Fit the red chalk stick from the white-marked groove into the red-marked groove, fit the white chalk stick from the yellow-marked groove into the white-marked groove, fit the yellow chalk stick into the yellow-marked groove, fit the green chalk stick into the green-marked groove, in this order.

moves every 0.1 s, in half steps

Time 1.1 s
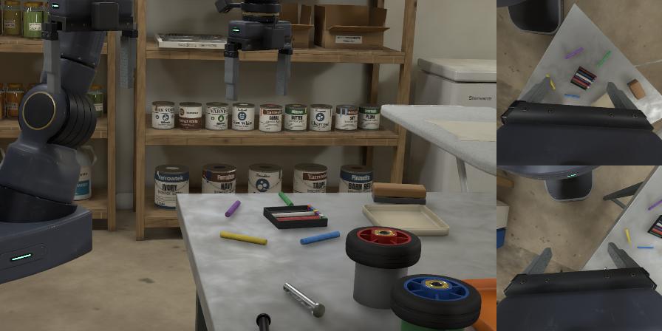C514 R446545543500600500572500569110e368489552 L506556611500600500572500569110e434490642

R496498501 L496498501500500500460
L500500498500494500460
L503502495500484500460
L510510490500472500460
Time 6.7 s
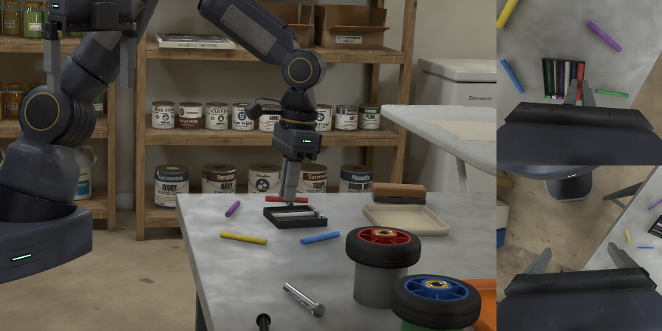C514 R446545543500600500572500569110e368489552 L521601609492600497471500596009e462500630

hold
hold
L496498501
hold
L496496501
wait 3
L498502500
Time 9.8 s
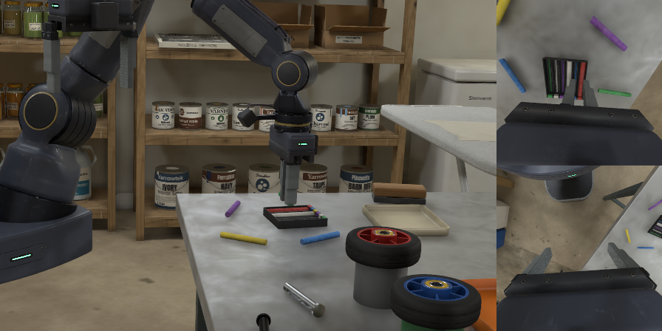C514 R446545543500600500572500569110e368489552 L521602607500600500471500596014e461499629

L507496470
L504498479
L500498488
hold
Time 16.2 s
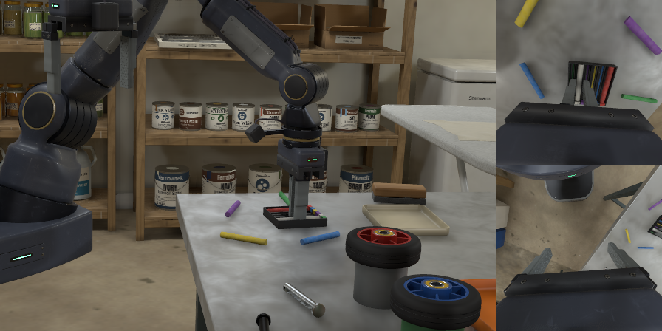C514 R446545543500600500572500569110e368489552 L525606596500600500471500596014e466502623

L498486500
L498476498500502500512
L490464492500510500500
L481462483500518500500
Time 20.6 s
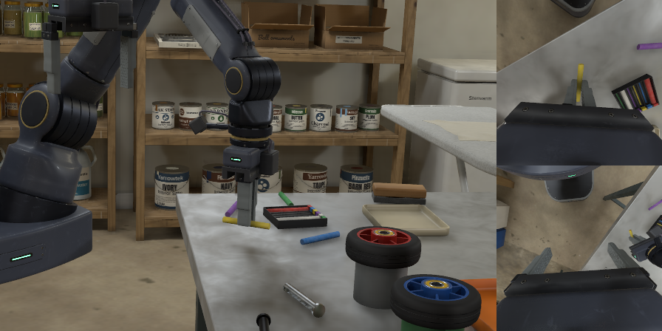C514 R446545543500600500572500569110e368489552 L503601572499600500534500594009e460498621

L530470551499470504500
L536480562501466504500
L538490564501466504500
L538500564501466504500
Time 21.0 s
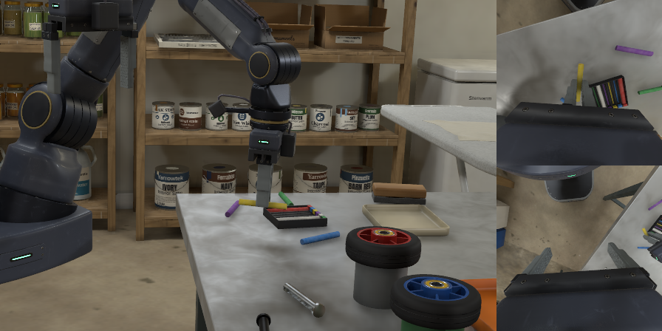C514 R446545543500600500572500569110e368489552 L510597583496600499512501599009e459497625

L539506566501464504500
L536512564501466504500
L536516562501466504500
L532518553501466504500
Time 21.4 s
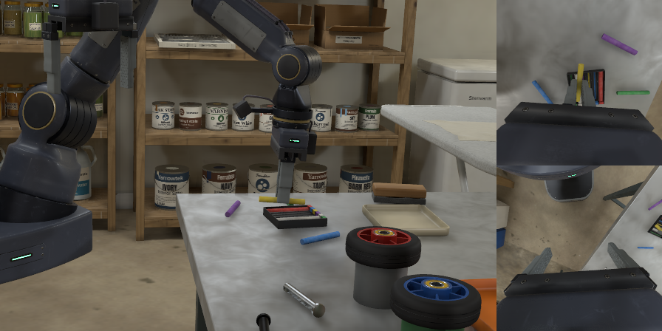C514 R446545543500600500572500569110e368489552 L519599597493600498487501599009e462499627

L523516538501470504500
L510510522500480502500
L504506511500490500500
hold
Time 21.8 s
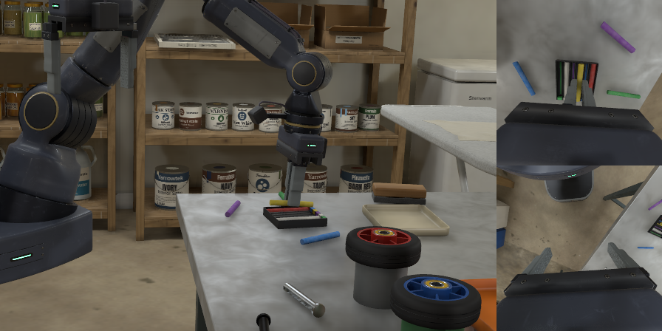C514 R446545543500600500572500569110e368489552 L522602602492600497471500596009e465501627

hold
hold
L498500500502498500500
L498504500
L498508500
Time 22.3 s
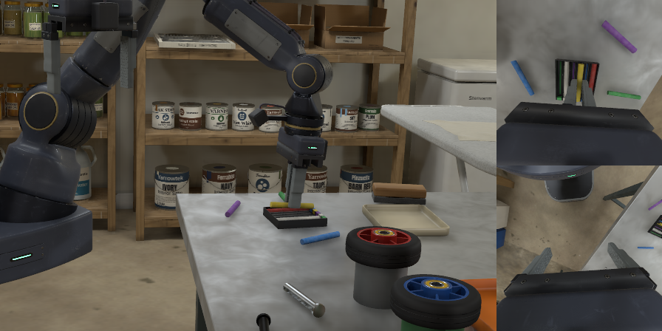C514 R446545543500600500572500569110e368489552 L523603602492600498470500596009e465502627

L498508500
L498506500500500498500
L500504500501500496500
L500506500502500491500
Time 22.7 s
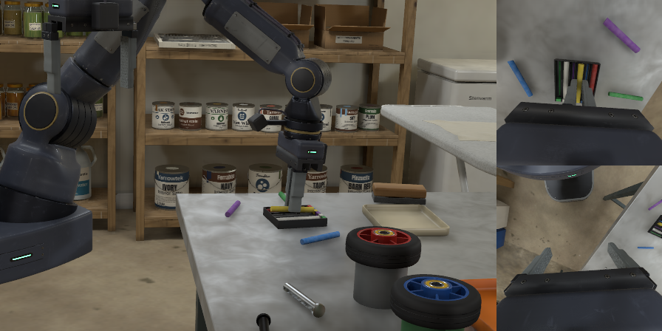C514 R446545543500600500572500569110e368489552 L523605602494600498470500596009e466502626

L498508500502500489500
L496506501502500489500
L498504500502500491500
hold
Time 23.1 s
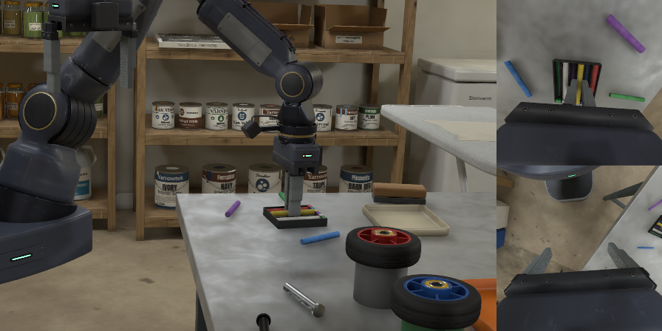C514 R446545543500600500572500569110e368489552 L523606602500600500471500596009e464501626

hold
hold
L498498500500500500505
hold
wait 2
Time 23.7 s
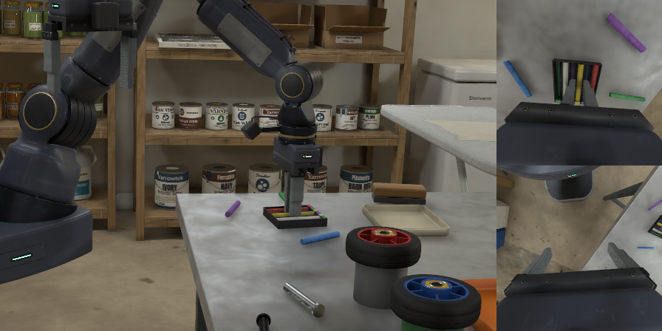C514 R446545543500600500572500569110e368489552 L523606602500600500471500596014e464501626

hold
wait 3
L496488501
L496476501500498500512
L496468503500490500500
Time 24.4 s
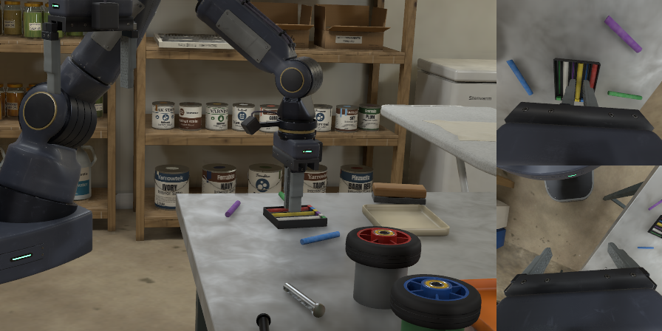C514 R446545543500600500572500569110e368489552 L523603603500600500469500595014e463500627

L498466509500480500500
L497470517500472500500
L496478523500466500500
L497486527500462500500
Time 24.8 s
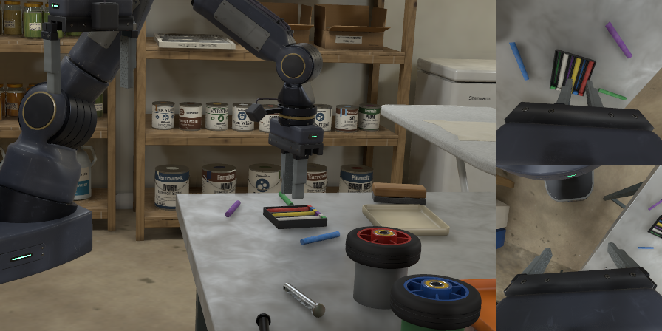C514 R446545543500600500572500569110e368489552 L523598606500600500450500587026e460498628

L495490527500460500500
L495494527500462500500
L495494527500462498500
L497496529502462498500
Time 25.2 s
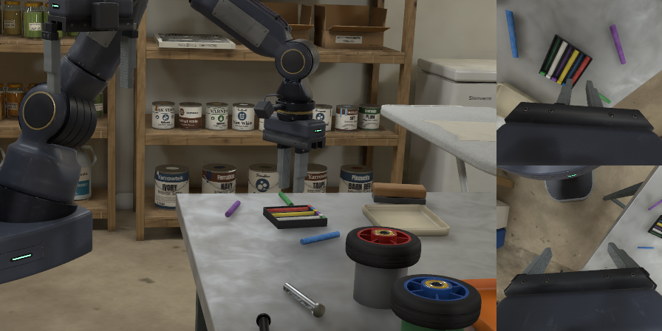C514 R446545543500600500572500569110e368489552 L522597612500600500428500569026e458497629

L495498529500462500500
L495500527500462502500
L495498527500462500500
L497498527500462500500
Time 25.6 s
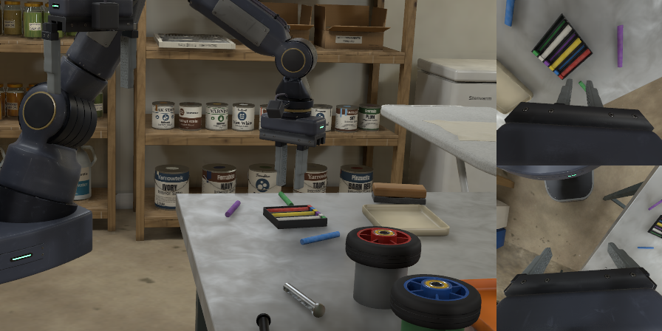C514 R446545543500600500572500569110e368489552 L522597618500600500412500547026e457496630

L495500527500462500500
L495502529500462500500
L495502529500462500500
L497502527500462500500
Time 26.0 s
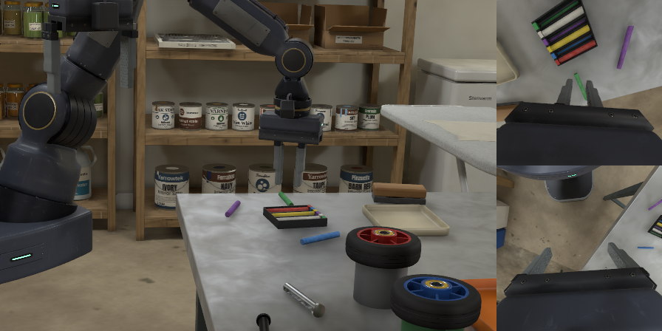C514 R446545543500600500572500569110e368489552 L522598624500600500402500521026e456496630

L497502527502462500500
L495504527502462500500
L495506527500462498500
L496504523500464498500
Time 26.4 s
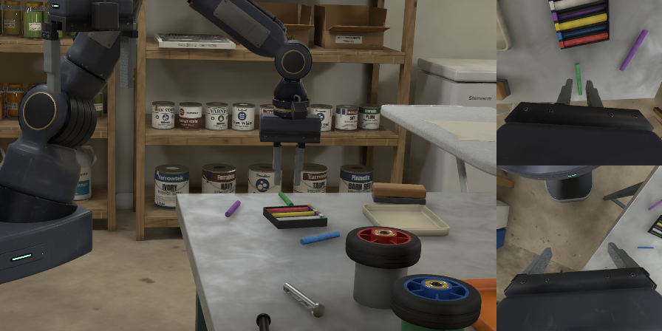C514 R446545543500600500572500569110e368489552 L521600629500600500400500493026e456496631

L497502517500466500500
L497502507500478500500
L497502505500488500500
hold
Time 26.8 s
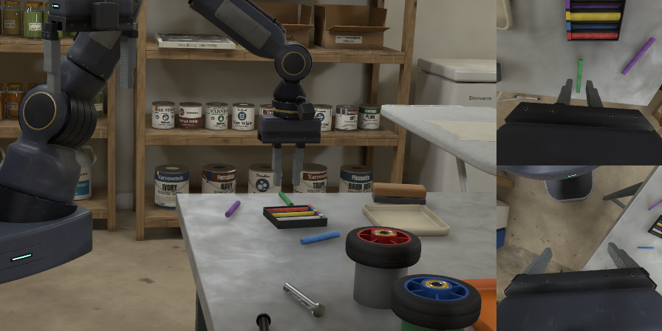C514 R446545543500600500572500569110e368489552 L521600631500600500402500479026e457496630

hold
hold
L498504498
L499512496
L499520496e513508502
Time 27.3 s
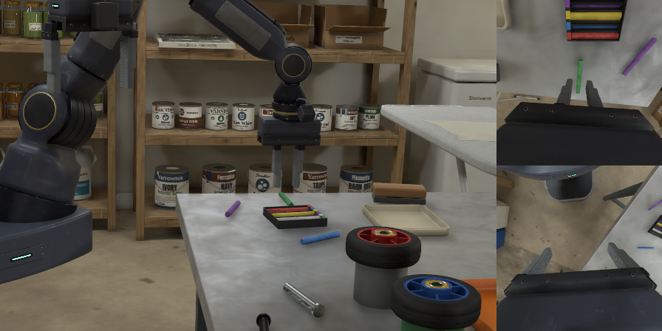C514 R446545543500600500572500569110e368489552 L521602631500600500402500479026e457497630

L498522498
L496522501
L496518499
L496512501
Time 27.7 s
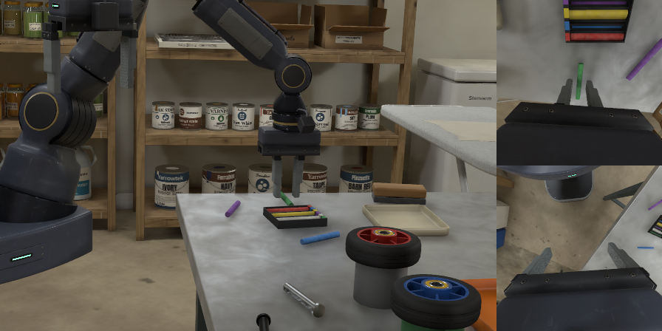C514 R446545543500600500572500569110e368489552 L521606630500600500402500479026e460498630

L498506500
L498502500
hold
hold
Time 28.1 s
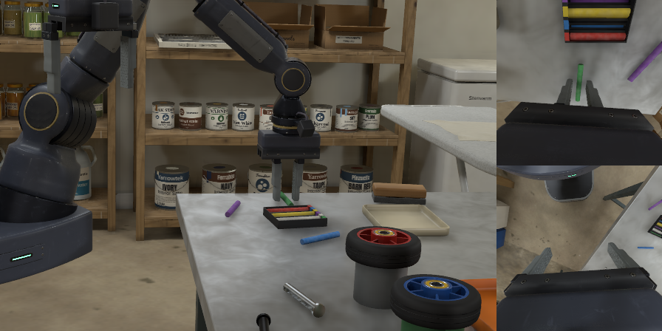C514 R446545543500600500572500569110e368489552 L521608630500600500402500479026e461499630

L498498500500500500482
hold
hold
hold
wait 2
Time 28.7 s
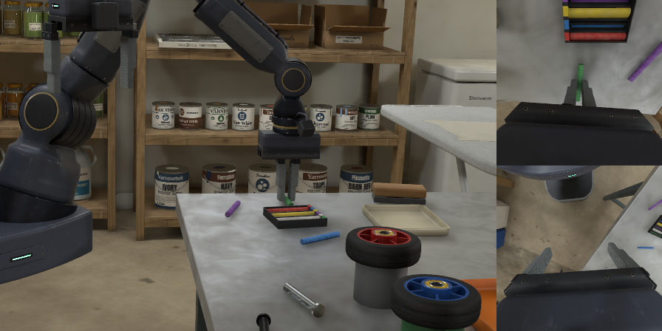C514 R446545543500600500572500569110e368489552 L521608630500600500402500479009e461499630

hold
L498498500500500500497
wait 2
L498484500
L498470498
L497460494500510498500
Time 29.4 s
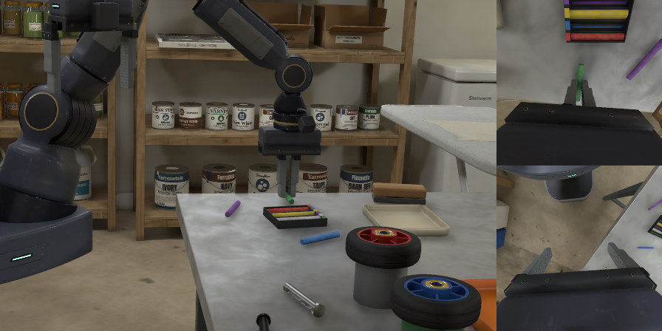C514 R446545543500600500572500569110e368489552 L521605630500600500402500479009e459498630

L498460488498520500500
L500466478498530500500
L502472469498536500500
L502480465498538500500
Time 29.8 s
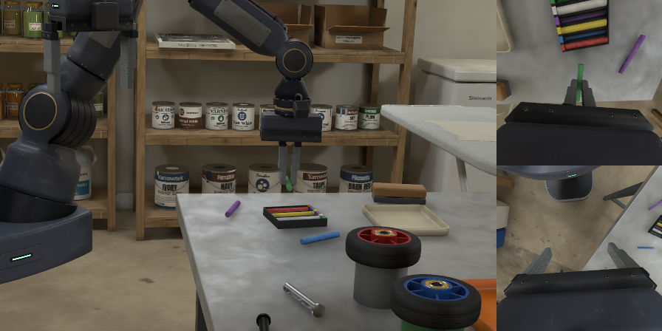C514 R446545543500600500572500569110e368489552 L522598626500600499400500499009e456496631

L502486465498538502500
L501492463498538502500
L501496463498536500500
L501496461498538500500
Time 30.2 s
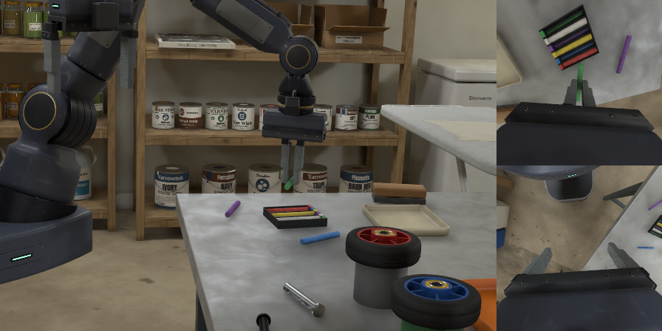C514 R446545543500600500572500569110e368489552 L523596619498600498403499526009e457497630

L501498463498538500500
L503500463496538501500
L503500463496538501500
L501500463498538500500
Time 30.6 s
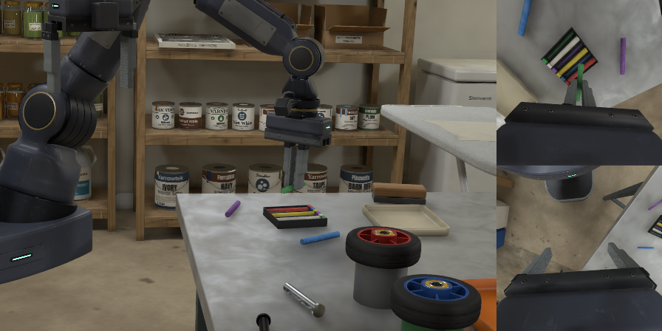C514 R446545543500600500572500569110e368489552 L524597611497600497414499551009e460498628

L501502463498538502500
L501504463498538502500
L503506463498538500500
L501506463498538500500
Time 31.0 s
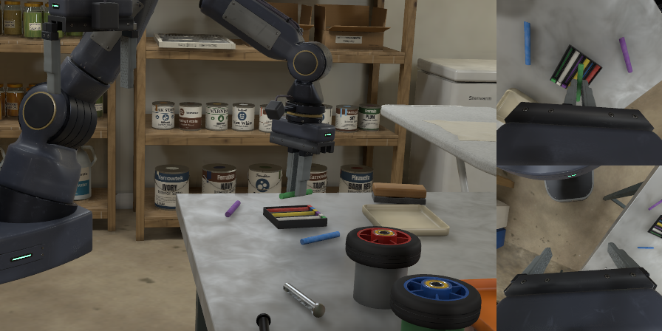C514 R446545543500600500572500569110e368489552 L524598603494600497431498573009e463500626

L501508463496538501500
L501510463496538501500
L501512463498538500500
L500510469498536500500
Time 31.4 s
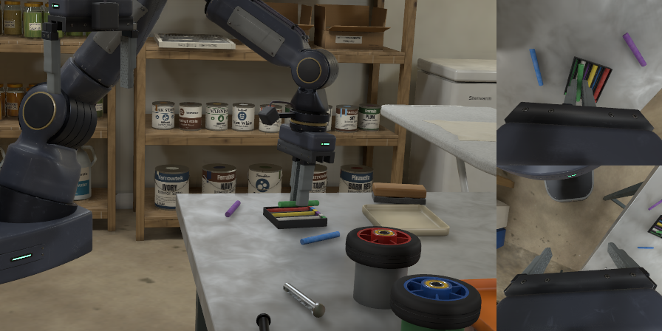C514 R446545543500600500572500569110e368489552 L525600596493600497454499589009e466502624

L500508478498534500500
L500504490498524500500
L499502494500512500500
hold
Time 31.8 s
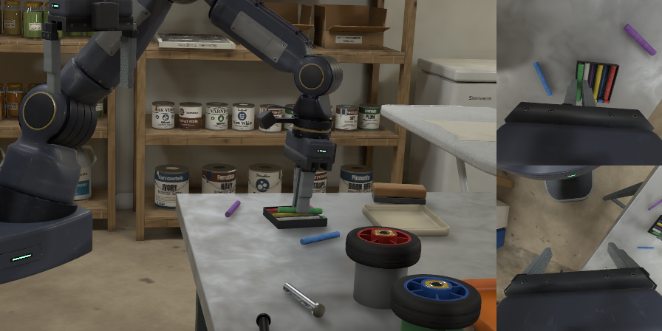C514 R446545543500600500572500569110e368489552 L526602592492600497470500596009e468504622

hold
hold
L498502500
L498506500
L498508500500502500500
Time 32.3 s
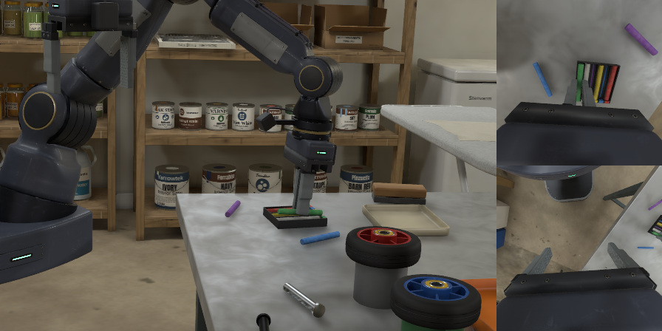C514 R446545543500600500572500569110e368489552 L526603592492600498470500595009e469504622

L498506500
L498506500500500498500
L498504500501500496500
L498502502504500489500
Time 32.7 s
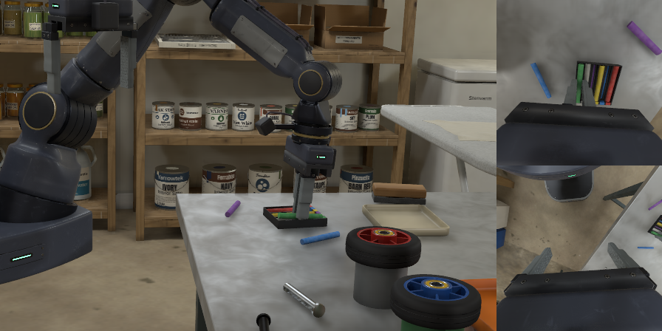C514 R446545543500600500572500569110e368489552 L526604592493600498471500596009e469504622

L498500500505500485500
hold
L498498500501500496500
L498498500500500498500
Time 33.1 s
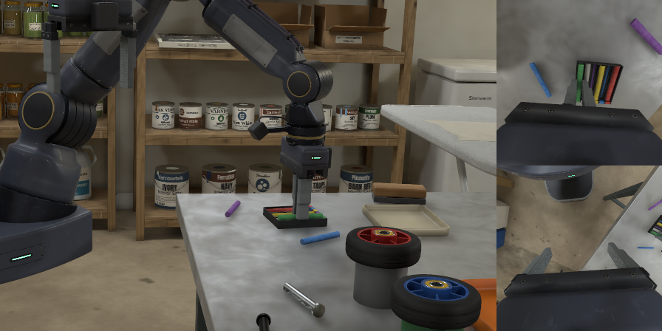C514 R446545543500600500572500569110e368489552 L526605593500600500471500596009e467503622

hold
hold
L498498500500500500505
hold
hold
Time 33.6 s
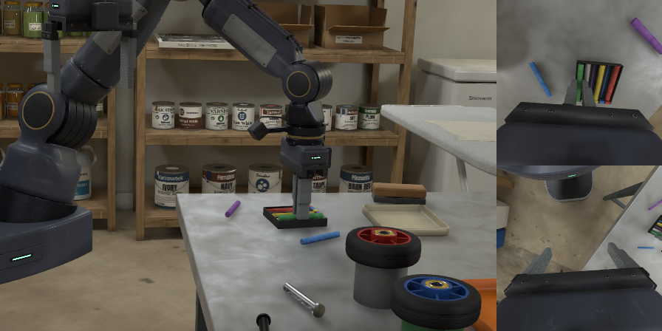C514 R446545543500600500572500569110e368489552 L526605593500600500471500596014e467503622

hold
hold
L498490498
L496480499500500500540
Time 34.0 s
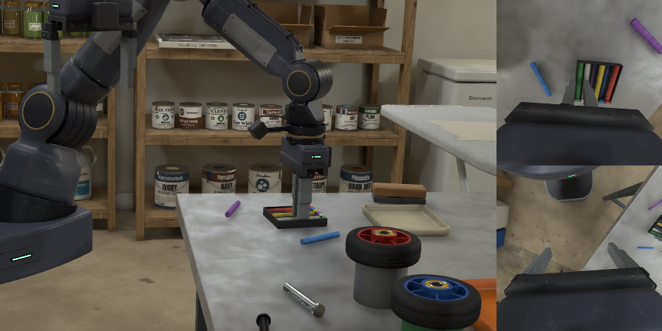C514 R446545543500600500572500569110e368489552 L526604592500600500471500596021e467503622

L490468500500500500540
L484456501500500500540
L474444501500500500540
L464434501500500500540
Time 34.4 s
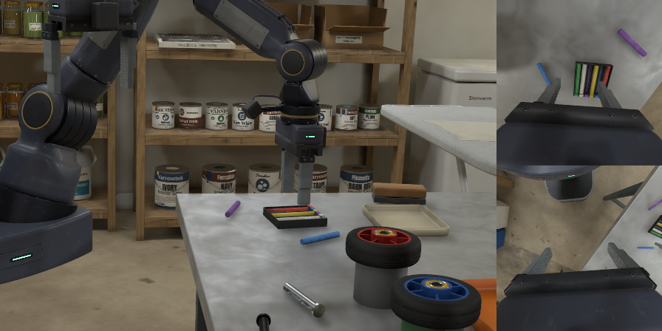C514 R446545543500600500572500569110e368489552 L522594593500600500471500596078e462499624

L458426502500500500539
L458422502
L464434501
L473448499
